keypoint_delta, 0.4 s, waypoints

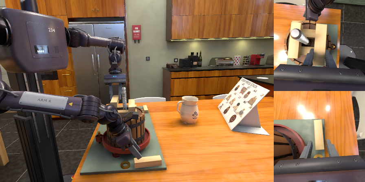R -9 400 529, 53 85 6, 12 0 -99, 40. L -116 222 722, 1 90 -43, -100 0 -3, 31. Base. Camera 1265, -1 25 97, 100 3 0

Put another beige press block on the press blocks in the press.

R500500501 L506498490531500501469500499 B500500500
